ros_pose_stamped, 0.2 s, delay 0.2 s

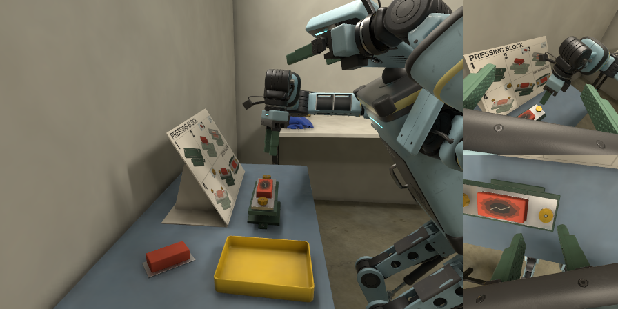R 479 57 970, 9 17 -98, 42 -90 -12, 42. L 369 243 1233, 71 -66 -25, -69 -72 -3, 110. Base. Camera 387 916 1229, 23 -93 -30, -97 -23 -3
right_pose: {position: {x: 0.4786, y: 0.0565, z: 0.9704}, orientation: {x: -0.973, y: -0.209, z: -0.062, w: 0.076}}
right_gripper: {position: 0.0421}
left_pose: {position: {x: 0.3694, y: 0.2430, z: 1.2333}, orientation: {x: 0.730, y: -0.301, z: 0.574, w: 0.218}}
left_gripper: {position: 0.1100}
base: {forward: 0.0000, left: 0.0000, turn_left: 0.000}

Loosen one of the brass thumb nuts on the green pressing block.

right_pose: {position: {x: 0.4820, y: 0.0655, z: 0.9388}, orientation: {x: -0.988, y: -0.154, z: -0.001, w: 0.001}}
left_pose: {position: {x: 0.3692, y: 0.2429, z: 1.2334}, orientation: {x: 0.730, y: -0.301, z: 0.574, w: 0.218}}
